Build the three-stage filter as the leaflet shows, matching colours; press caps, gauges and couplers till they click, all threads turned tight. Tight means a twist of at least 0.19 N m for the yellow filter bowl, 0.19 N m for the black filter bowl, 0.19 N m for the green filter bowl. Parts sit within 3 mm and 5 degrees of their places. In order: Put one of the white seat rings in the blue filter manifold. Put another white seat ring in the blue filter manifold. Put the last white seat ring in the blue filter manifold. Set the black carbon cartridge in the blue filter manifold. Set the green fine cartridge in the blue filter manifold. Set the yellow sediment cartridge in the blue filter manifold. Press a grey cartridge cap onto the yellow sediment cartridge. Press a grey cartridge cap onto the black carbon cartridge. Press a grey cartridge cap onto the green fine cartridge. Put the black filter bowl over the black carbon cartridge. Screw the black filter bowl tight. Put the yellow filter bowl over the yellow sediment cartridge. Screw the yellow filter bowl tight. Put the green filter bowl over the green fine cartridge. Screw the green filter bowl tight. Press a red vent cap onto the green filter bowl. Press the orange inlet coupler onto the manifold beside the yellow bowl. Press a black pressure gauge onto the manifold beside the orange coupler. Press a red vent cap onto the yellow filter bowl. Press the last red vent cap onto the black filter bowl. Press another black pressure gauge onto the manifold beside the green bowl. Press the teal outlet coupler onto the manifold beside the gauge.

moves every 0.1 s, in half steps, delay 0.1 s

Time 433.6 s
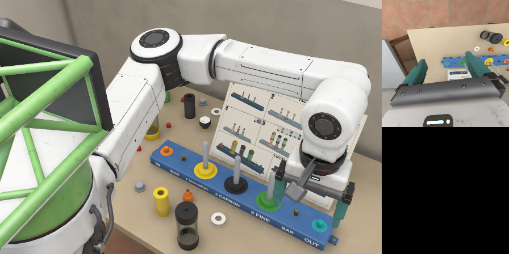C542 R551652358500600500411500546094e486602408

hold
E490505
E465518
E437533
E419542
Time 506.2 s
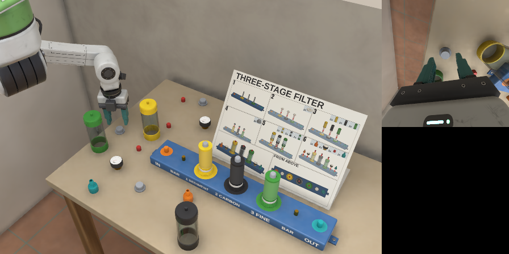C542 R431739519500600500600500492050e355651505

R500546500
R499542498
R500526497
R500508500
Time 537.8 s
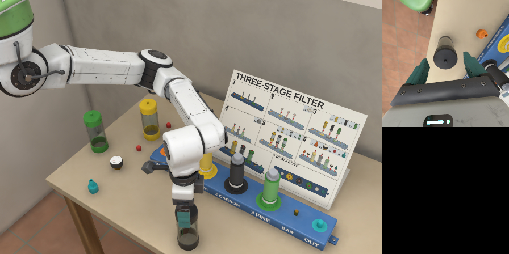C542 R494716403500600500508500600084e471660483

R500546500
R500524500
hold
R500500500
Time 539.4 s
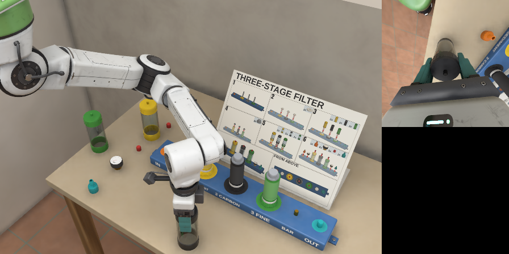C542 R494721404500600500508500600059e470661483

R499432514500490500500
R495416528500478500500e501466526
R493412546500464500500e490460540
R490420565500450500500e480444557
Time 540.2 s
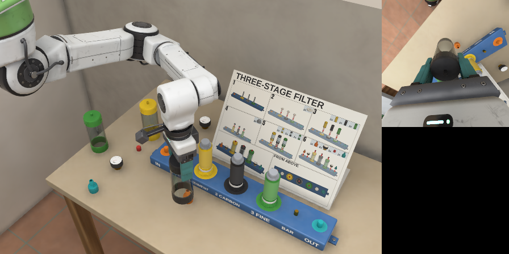C542 R491693427500600500446500584059e460643503

R509468574500424500500e453456546
R522468565500424500500e464462534
R536468554500426500500
R548468543501426502500
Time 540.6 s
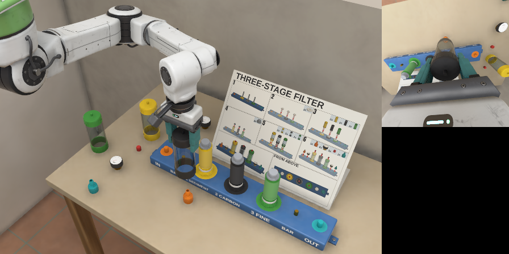C542 R495686441500600500409500542059e452637511

R563466530503426500500
R574466518502426499500e532482482
R586468507500424500500e543476476
R592470502500424500500
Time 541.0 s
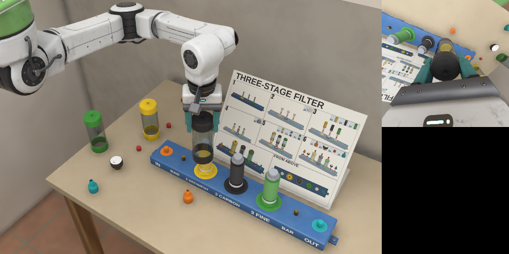C542 R510679446499600500401499488059e458633508

R594476498502428499500
R588484498502432499500
R565498499500448497500
R540510500500468497500
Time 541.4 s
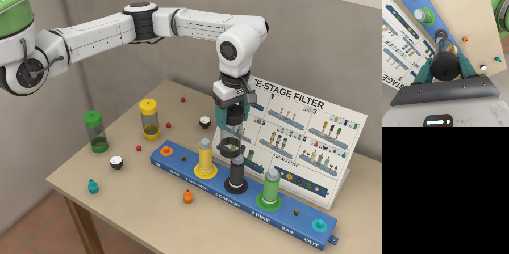C542 R528676446499600500418499443059e468631500

R518512500
R507506499500496500500
hold
hold
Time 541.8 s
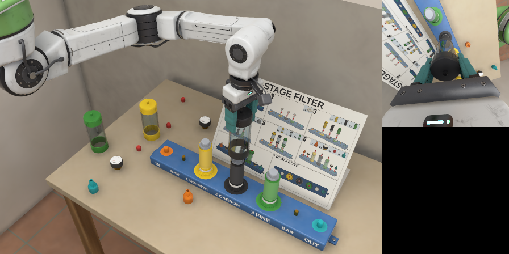C542 R531678446500600500421500438059e469632499

hold
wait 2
R500514500
R499530498e497512500
R497544500e493516504
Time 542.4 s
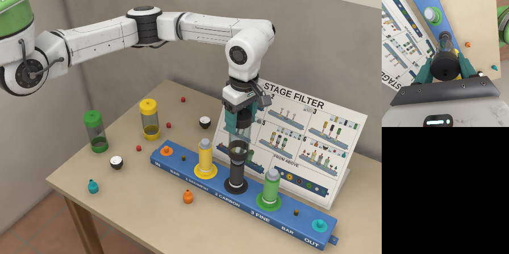C542 R531681446499600500421500438059e469633499

R498554501
R500570500
R502584499
R500588500
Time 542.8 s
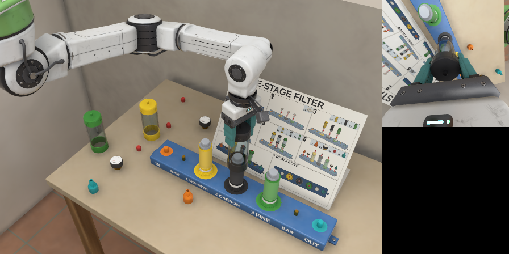C542 R530695446499600500421500438059e467641498

R498580501e492536494
R500560500
R500538500
R500524500
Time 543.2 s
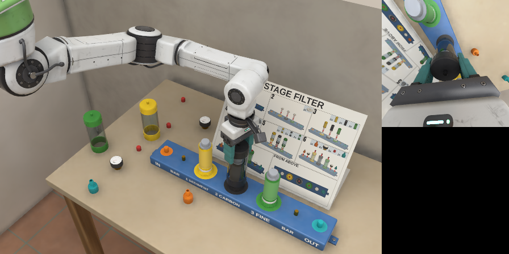C542 R531709446499600500421500438059e466648497

R500516500500508500500
R500508500500550500500
R500502500500594500500e504482505
R500502500500616500500
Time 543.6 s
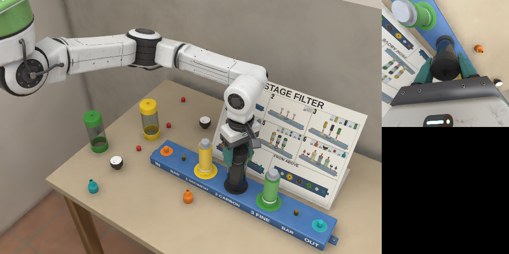C542 R531711446500600500405500469059e466647497

R500502500500620500500e504478505
R500502500500620500500
R500502500500620500500e504480505
R500502500500620500500
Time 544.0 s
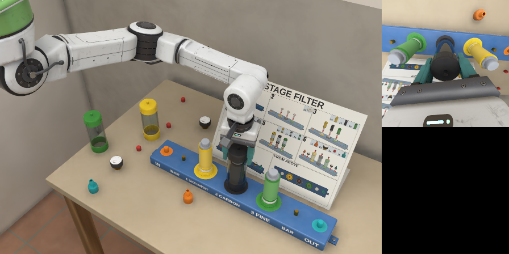C542 R531711446500600500415500553059e467643498

R500502500500620500500e503484503
R500502500499620498500e503482503
R500502500499620498500
R500502500499620498500e503484503
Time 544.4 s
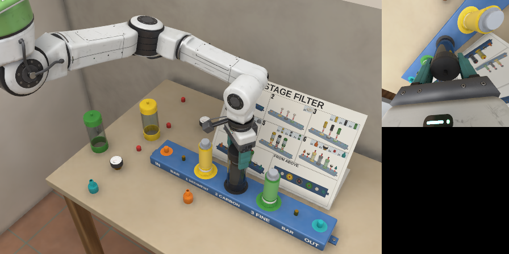C542 R531711446500600500487500599059e468639498

R500502500500620500500
R498502501500620500500
R498502501500620500500e501490502
R498502501500620500500
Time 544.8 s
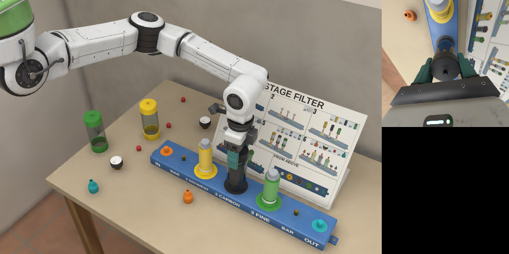C542 R531711446500600500568500574059e468636498

R498502501500620500500e503488500
R500502500500620500500
R500502500500620500500e503488500
R500502500500620500500
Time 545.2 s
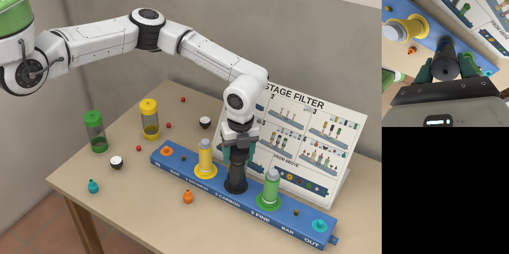C542 R531712446500600500600500495059e469634498

R498502501500620500500e503488500
R498502501500620500500
R500502500500620500500
R500502500500618500500e503496497
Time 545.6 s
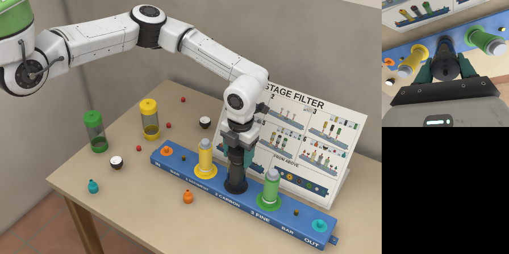C542 R530712446500600500560500420059e470633498

R500502500500618500500
R500502500500620500500e504488499
R500502500500612500500
R500502500500572500500
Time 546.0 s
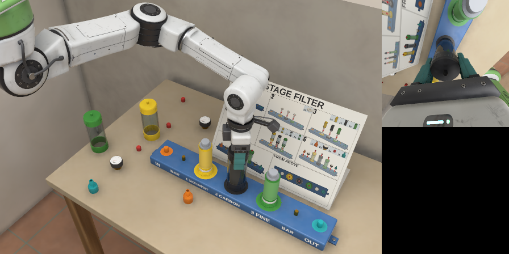C542 R530712446499600500479500402059e471631498

R500502500500528500500
hold
hold
R500502500500498500510
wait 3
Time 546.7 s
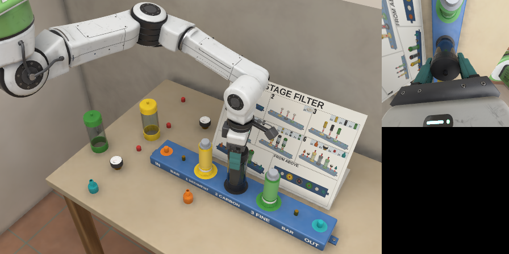C542 R530712446499600500467500406059e470631498

hold
hold
R500498500500492500500
R500498500500452500500e500496500
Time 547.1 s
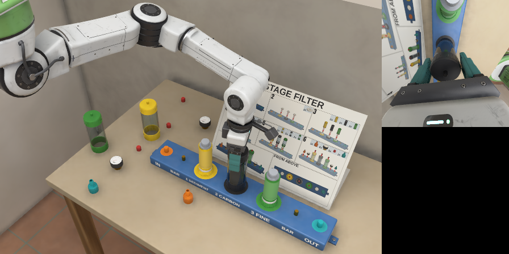C542 R531712446499600500468500405069e471631498

R500498500500406500500
R500498500500384500500
R500500500500380500500e496510501
R500498500500380500500
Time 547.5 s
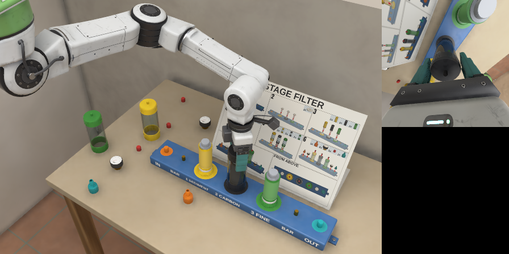C542 R531712446499600500534500406069e470632498

R499500498500378500500e498502501
R499500498500378500500
R500498500500380500500
R500498500500380500500e498506501
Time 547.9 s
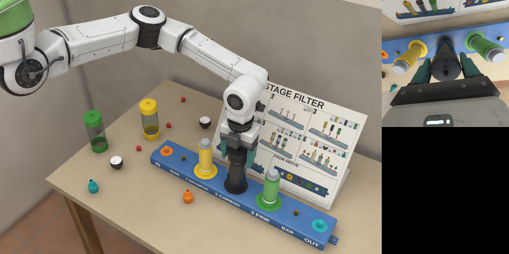C542 R531712446500600499594500467069e469634498

R500500500500380500500
R499500498500380500500
R500500500500378500500e499508498
R500498500500378500500
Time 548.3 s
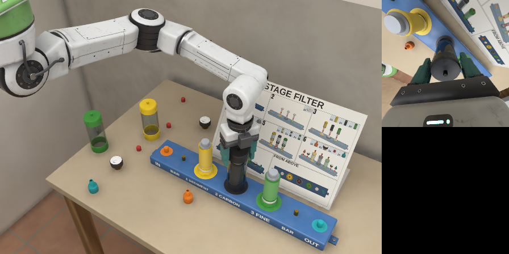C542 R530712446501600499586500552069e468636498

R500498500500380500500
R499500498498380501500e499510498
R500500500498380501500
R501498502500380500500
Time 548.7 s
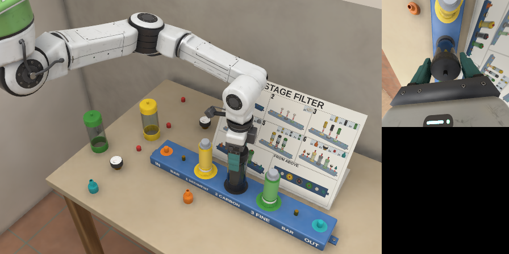C542 R531712446501600500514500599069e468638498

R500500500500378500500e497516497
R499500498500378500500
R500500500500380500500e497516497
R500500500500380500500
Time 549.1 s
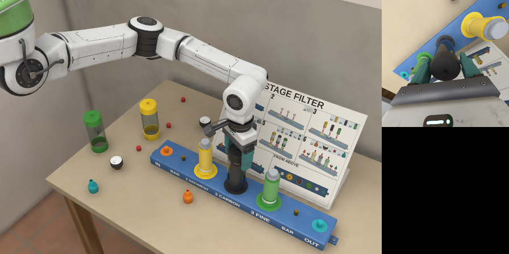C542 R530712446501600500432500573069e467642498

R500498500500380500500e497516497
R499500498500380500500
R500500500500378500500e495518497
R499500498500378500500
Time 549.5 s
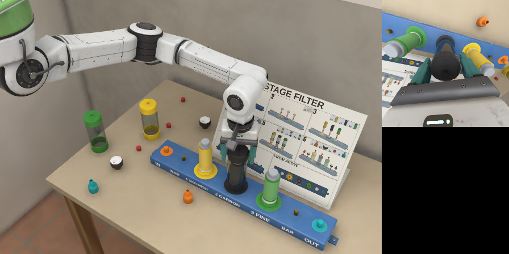C542 R531712446500600501400500494069e466646497

R500498500500388500486e495518497
R500500500500430500500
R500498500500472500500
hold
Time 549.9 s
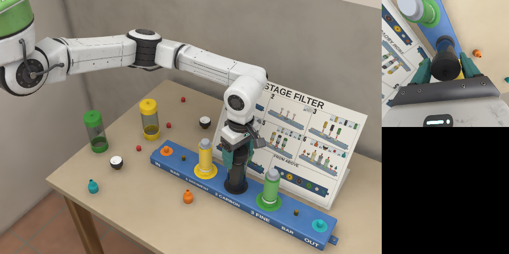C542 R531712446500600500424500435069e466649496

hold
R498500501
R498500501500508500500
R500500500500546500500
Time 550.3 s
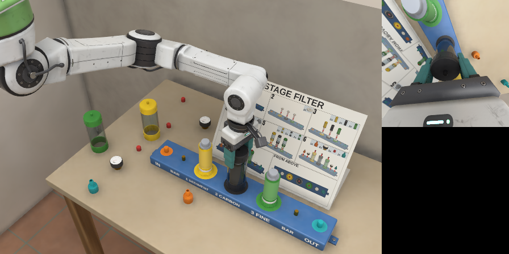C542 R531712446500600500424500435059e466649496

R500500500500588500500e504482505
R500500500500610500500
R500500500500614500500e505476506
R500500500500614500500
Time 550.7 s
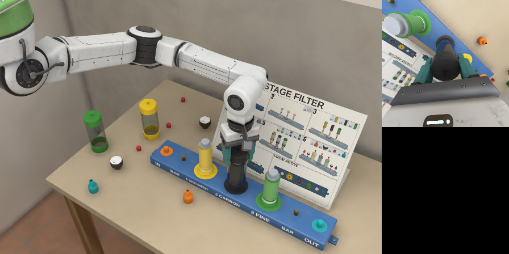C542 R531712446500600500400500492059e466645497

R500500500500612500500e504478505
R500500500500612500500
R500500500500612500500
R500500500500614500500e503484503
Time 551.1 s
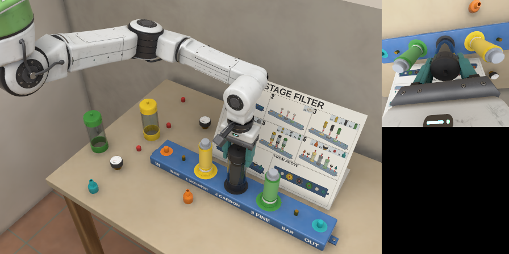C542 R531712446500600500427500568059e467642498

R500500500500614500500
R500500500500612500500e504482502
R500500500500612500500
R500500500500614500500e501488502
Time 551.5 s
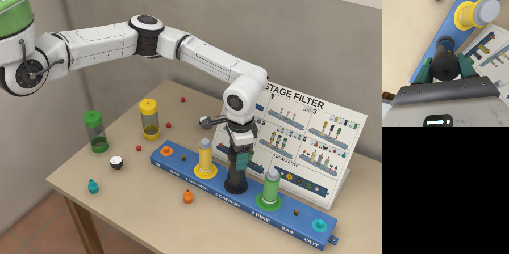C542 R531712446500600500501500600059e468638498

R500500500500614500500
R500500500500612500500e503488500
R500500500500612500500
R500500500500614500500e503488500
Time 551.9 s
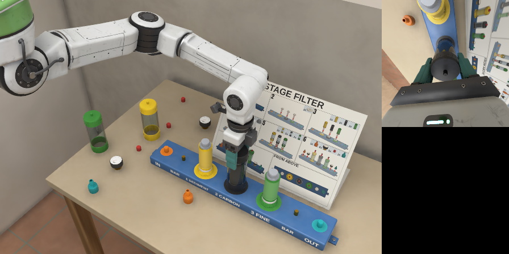C542 R531712446500600500574500567059e469636498

R500500500500614500500
R500500500500612500500e503490500
R500500500500612500500
R500500500500614500500e503488500
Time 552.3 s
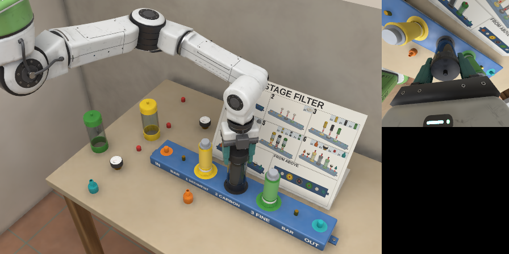C542 R531712446500600500600500491059e469634498

R500500500500614500500
R500500500500614500500e504488499
R500500500500612500500
R500500500500612500500
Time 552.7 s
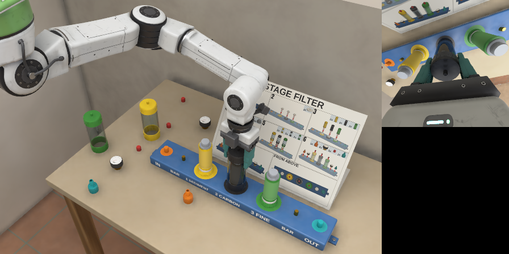C542 R531712446500600500560500420059e470632498

R500500500500614500500e502496499
R500500500500614500500
R500500500500606500500e503492497
R498500501500566500500
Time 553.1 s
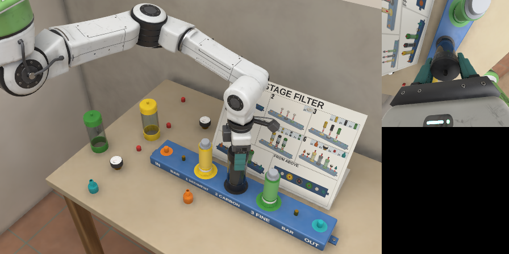C542 R531712446500600500482500402059e470631497

R498500501500524500500
R500500500500504500500
hold
R500500500500500500510
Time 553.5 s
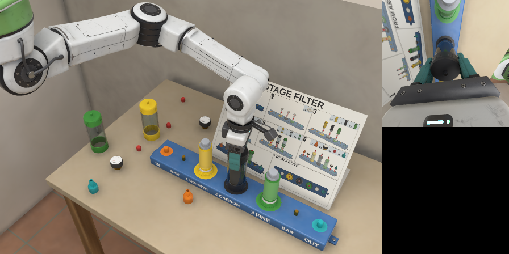C542 R531712446500600500463500407059e470631497

hold
hold
hold
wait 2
R500500500500492500500
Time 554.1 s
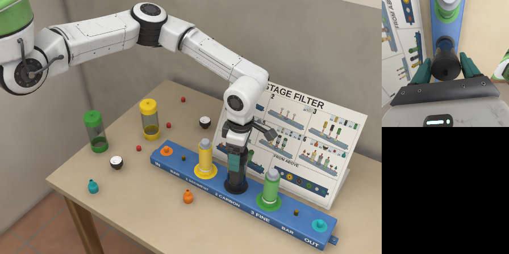C542 R531713446500600500463500407069e470631497

R500500500500454500500e500502500
R499500498500414500500
R499498498500392500500e497504503
R500498500500388500500
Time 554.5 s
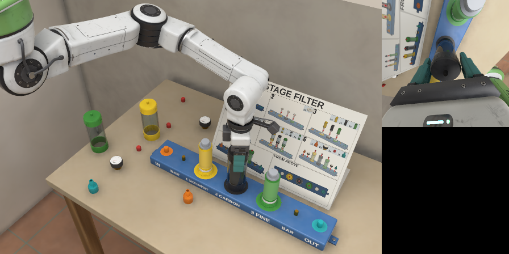C542 R530713446500600500515500401069e470632498

R500498500500386500500e498502501
R500500500500386500500
R500500500500388500500e498504501
R499500498500388500500
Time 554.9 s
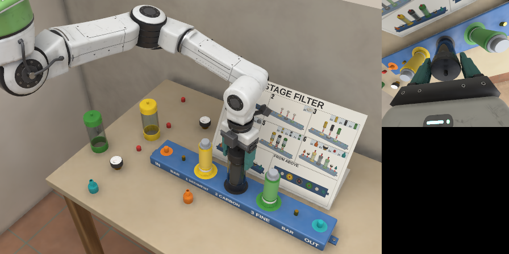C542 R531713446500600500583500444069e470633498

R499498498500388500500
R500500500500386500500e497510500
R500500500500386500500
R500500500500388500500e499508498
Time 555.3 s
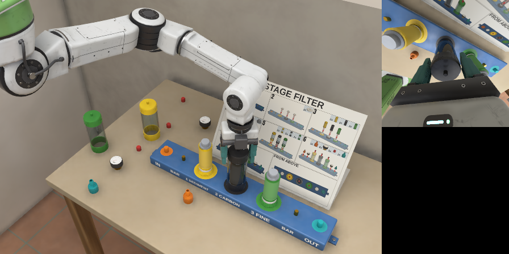C542 R531713446500600500597500524069e469635498

R500500500500388500500
R500498500500388500500e500504500
R499500498500388500500
R500498500500388500500
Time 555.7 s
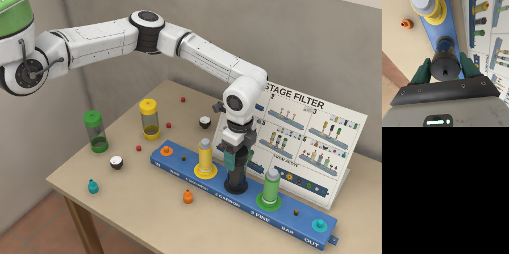C542 R531713446501600500549500587069e468637498

R500498500500386500500e497510500
R500500500500386500500
R500500500500388500500e499508498
R500500500500388500500
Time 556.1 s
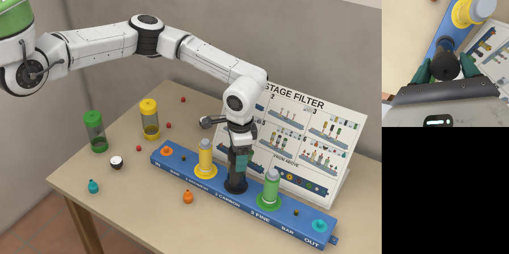C542 R531713446500600500468500595069e468640498

R500500500500386500500
R499500498500386500500e496516498
R500498500500388500500
R500498500500388500500e496514498
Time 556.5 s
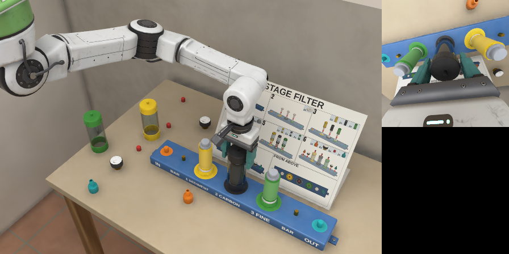C542 R531712446500600501409500541069e467643497

R500500500500388500500
R500500500500388500500e495518497
R499500498500386500500
R500500500500394500486e495518497
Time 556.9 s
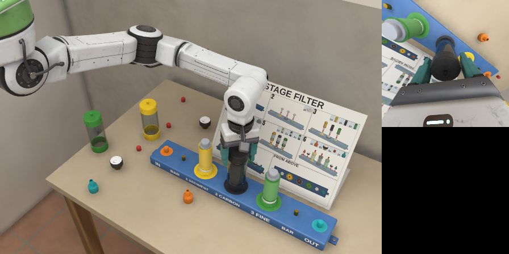C542 R531712446500600500408500460069e466647497

R500500500500434500500
R500498500502474499500
hold
hold
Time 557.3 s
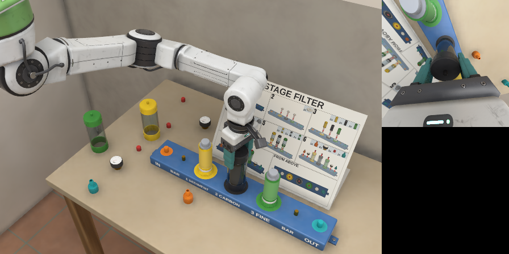C542 R530713446500600500424500435059e466649496

hold
R500500500500508500500
R500500500500546500500
R500500500500588500500e504482505
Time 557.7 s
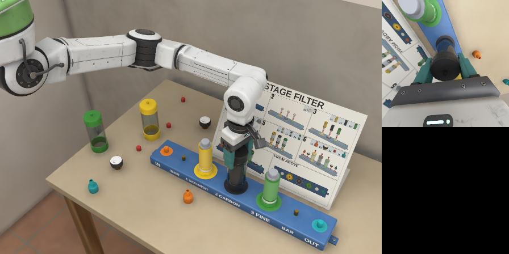C542 R531713446500600501416500446059e466648496

R500500500500610500500
R500500500500614500500e505480503
R500500500500612500500
R500500500500612500500e505480503
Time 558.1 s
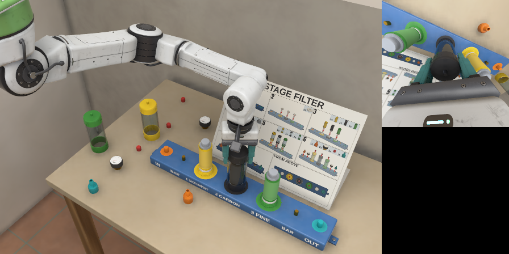C542 R531713446500600500403500523059e467644497

R500500500500614500500
R500500500500614500500e505478503
R500500500500612500500
R500500500502612499500
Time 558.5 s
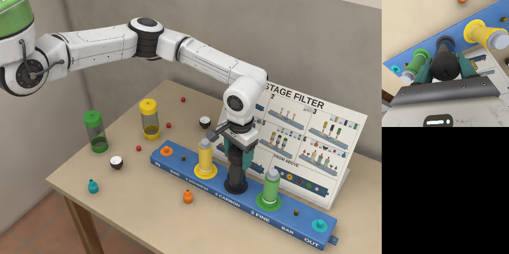C542 R531713446500600500452500587059e468640498

R500500500502614499500e503488500
R500500500500614500500
R500500500500612500500e504482502
R500500500500612500500
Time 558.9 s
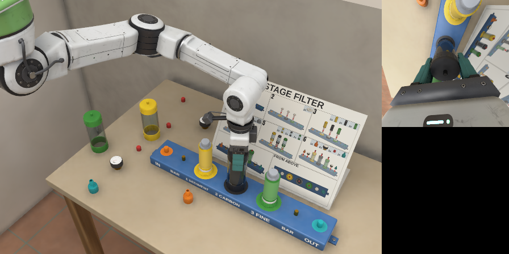C542 R531713446500600500532500595059e468638498

R500500500500614500500
R500500500500614500500e503488500
R500500500500612500500
R500500500500612500500e503488500
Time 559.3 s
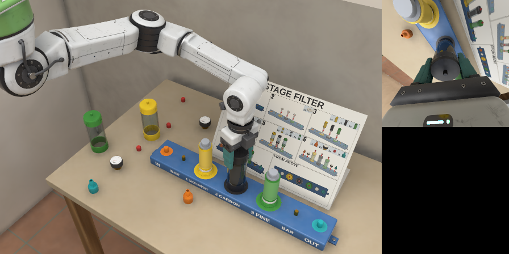C542 R531713446500600500591500541059e469636498

R500500500500614500500
R500500500500614500500e503488500
R500500500500612500500
R500500500500612500500
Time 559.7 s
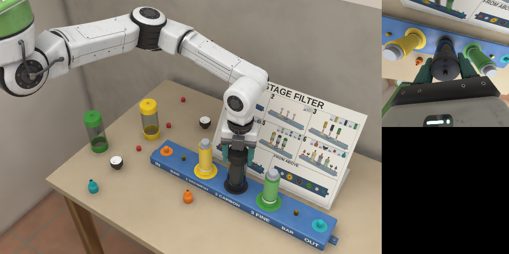C542 R531713446500600500592500460059e470634498

R500500500500614500500e502494499
R500500500500614500500
R500500500500612500500e503486500
R500500500500612500500
